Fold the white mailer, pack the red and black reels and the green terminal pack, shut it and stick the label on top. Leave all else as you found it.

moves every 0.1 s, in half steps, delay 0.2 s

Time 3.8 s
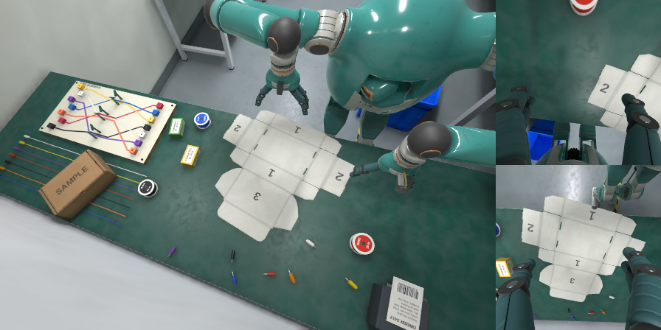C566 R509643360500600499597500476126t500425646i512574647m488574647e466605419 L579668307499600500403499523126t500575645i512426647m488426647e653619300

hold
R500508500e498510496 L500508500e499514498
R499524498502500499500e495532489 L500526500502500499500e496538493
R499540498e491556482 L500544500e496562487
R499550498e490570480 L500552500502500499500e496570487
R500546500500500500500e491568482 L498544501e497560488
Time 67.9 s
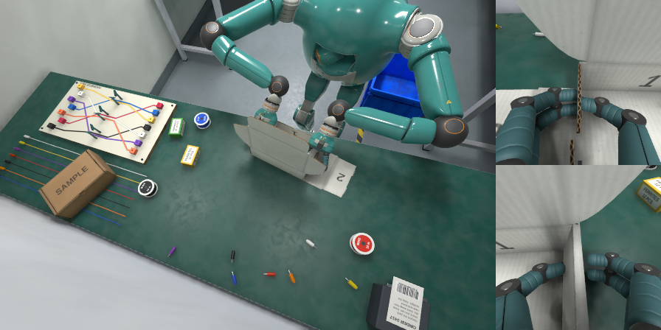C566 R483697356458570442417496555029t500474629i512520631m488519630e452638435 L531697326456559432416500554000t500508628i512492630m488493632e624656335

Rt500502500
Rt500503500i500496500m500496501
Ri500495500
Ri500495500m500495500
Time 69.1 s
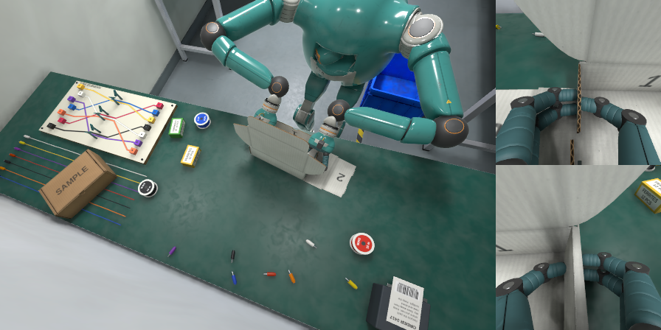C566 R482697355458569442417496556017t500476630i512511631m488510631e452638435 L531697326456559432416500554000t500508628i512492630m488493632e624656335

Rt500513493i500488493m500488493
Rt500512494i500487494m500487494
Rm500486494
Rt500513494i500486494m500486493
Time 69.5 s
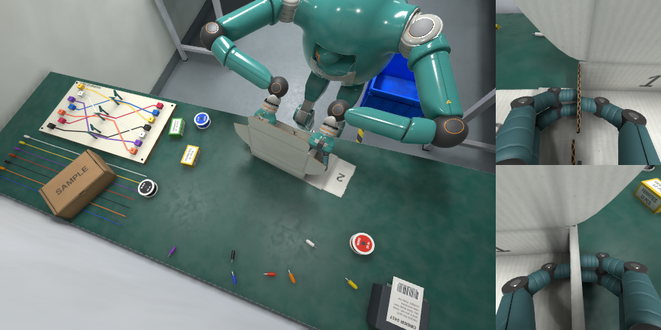C566 R482697355457569442417496556005t500486627i512508628m488507628e452638436 L531697326456559432416500554000t500508628i512492630m488493632e624656335

Rt500513493i500486492m500486492
R503502496496500502500t500511494i500489494m500489494
R502506499490500507500t500509496i500491495m500490495
R502510499485500510500t500507496m500491495
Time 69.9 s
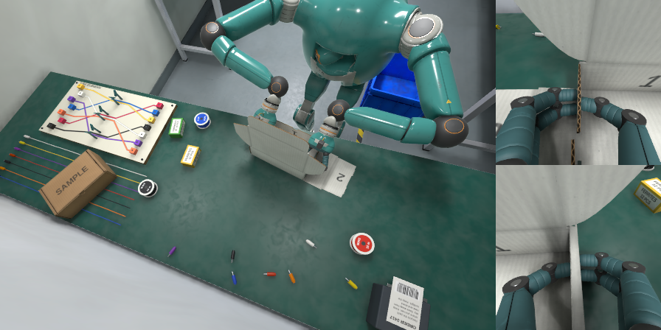C566 R482697356457569442417496556004t500486628i512507630m488507630e452638436 L531697326456559432416500554000t500508628i512492630m488493632e624656335

R502514499485500510500t500506497
R502518499486500509500i500492496m500492496
R503520501486500509500t500506496i500494496m500494497
R503522501485500510500
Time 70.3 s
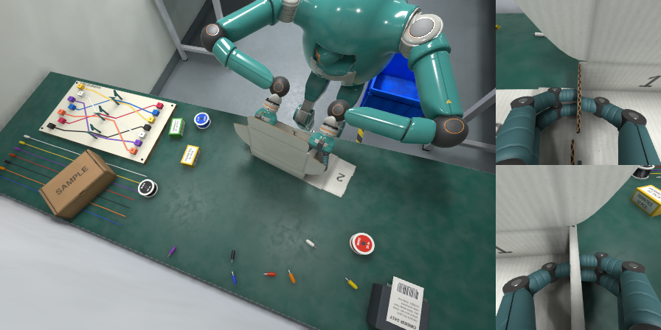C566 R482697356454563437418497557004t500485629i512507631m488507630e451640436 L531697326456559432416500554000t500508628i512492630m488493632e624656335

R502524499i500494496
R502526499t500505496
Rt500505497m500494497
Ri500494496
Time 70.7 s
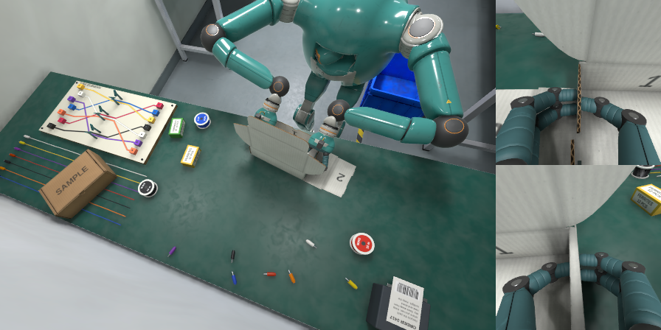C566 R482697356455563437418498557005t500486629i512507631m488507630e451640436 L531697326456559432416500554000t500508628i512492630m488493632e624656335

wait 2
R500528500t500504497i500495496
R500530500488500512500t500503498i500496497m500495498
R501532502490500512500m500496498
R500534500490500512500t500502498i500496498
R500534500490500512500
R500534500490500512500t500501499i500497498m500496499
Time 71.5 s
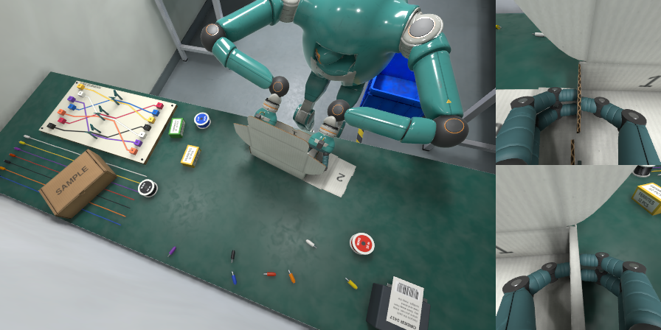C566 R482697356456564437417498556005t500485629i512508631m488508630e451640436 L531697326456559432416500554000t500508628i512492630m488493632e624656335

hold
hold
Ri500498499m500498499
Rt500501500i500499500m500499500
Rt500498500i500501500m500501500
Rt500497500i500503500m500503500
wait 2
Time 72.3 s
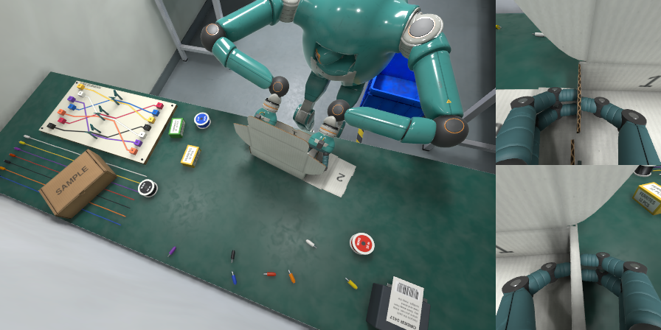C566 R482697356456564437417498556008t500484629i512509631m488509630e451640436 L531697326456559432416500554000t500508628i512492630m488493632e624656335

Rt500502500
Rt500502500
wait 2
R496538502
R497540504493506512500
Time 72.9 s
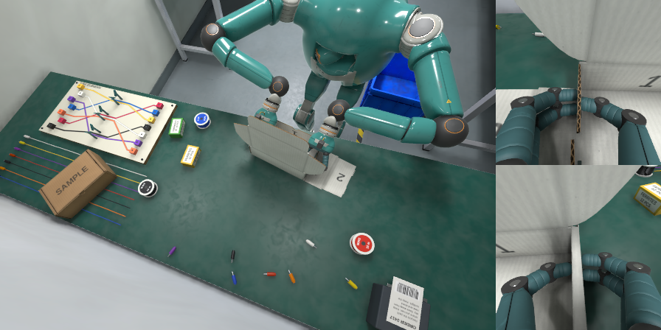C566 R482697355457564437417499555010t500484629i512511631m488511630e451640436 L531697326456558432416500554000t500508628i512493630m488493632e624656335

R497542504494508514500
R496542502i500502500m500502500
hold
Ri500502500
hold
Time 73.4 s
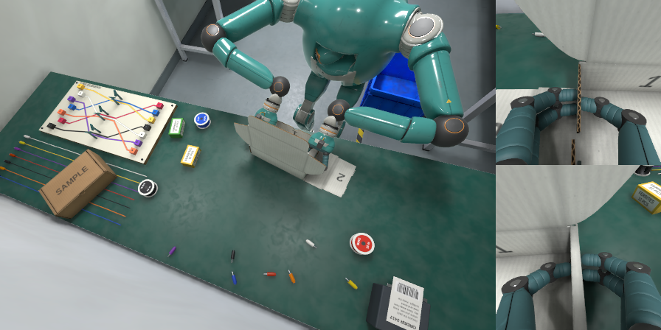C566 R482697356456565438418498557012t500484629i512513631m488513630e451640436 L531697326456558432416500554000t500508628i512492630m488493632e624656335

R496542500
R496542500490506516500
R496544502 L497516499496502502500
L497514499498502501500
R496548502
Re514532478
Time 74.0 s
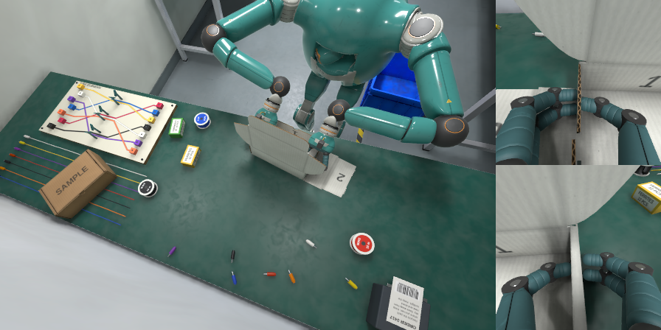C566 R482697356455565438418498557012t500484629i512513631m488513630e451640436 L531697326456559432416500554000t500508628i512492630m488493632e625655335

R496550502
hold
hold
Rm500501500
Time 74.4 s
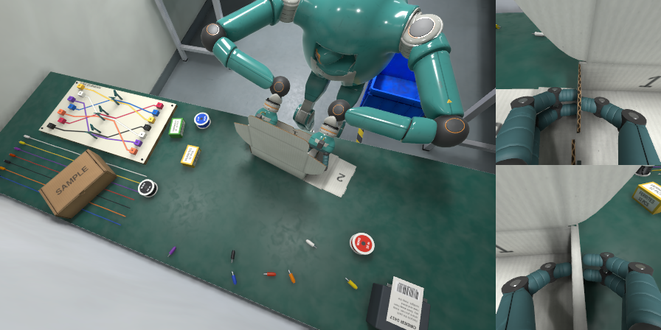C566 R483697356456564438417498556012t500484629i512513631m488513630e452640435 L531697326456559432416500554000t500508628i512492630m488493632e625656335

R495548503t500504501i500496500m500496500
R495538504492504511500t500505501i500495500
R497526504495502507500i500495500
R496514500499504507500t500499500i500499500
R496502500503502505500t500505497i500495497m500496498 Lt500489492i500511494m500513492
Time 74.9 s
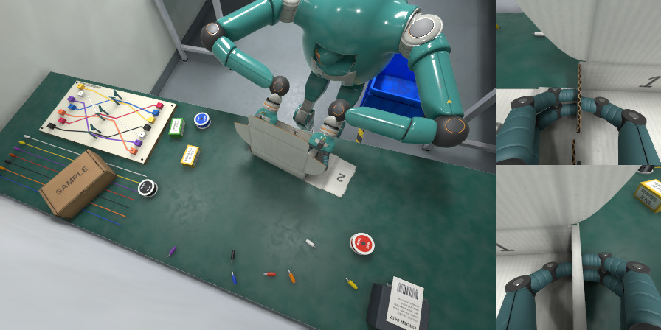C566 R483698356458567439417499556006t500487630i512510631m488511631e451639436 L531697326456559432416500555000t500508628i512492630m488493632e625656335

R496498500502502504500t500512492i500490494m500491495 Lt500496497i500504498m500505497
R497498499499502503500t500517488i500487491m500488492 Lt500501500i500499500m500499500
L498514501t500502500i500498500m500498500
Rt500517489i500487493m500488493 L501514502t500503500i500496500m500496500
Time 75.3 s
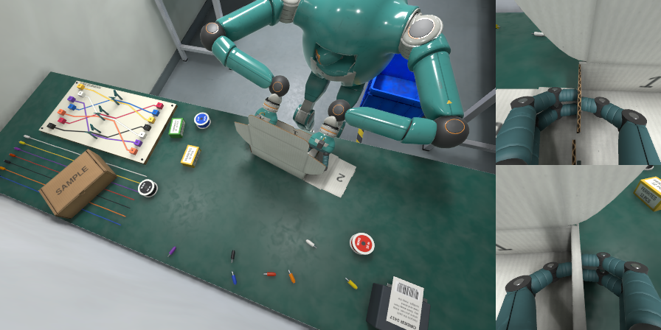C566 R483697356457569441418497557004t500488629i512509630m488509630e452638435 L531697326455559433416500555000t500508628i512492630m488493632e625656335

Lt500504500i500496500m500496500
Lt500506500i500494500m500493499
Ri500487492 Lt500504501i500497500m500495499
Lt500495501i500505500m500506499
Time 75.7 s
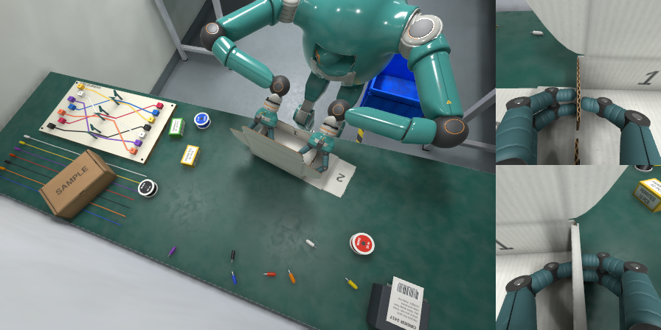C566 R483697356457568441418497557004t500488629i512509630m488509630e452638435 L530698327456560433417500555008t500513629i512488630m488488632e625656335

Lt500494501i500505501m500506500
Li500505500
Lt500496500i500505500m500506500
Lt500501499i500501499m500501499
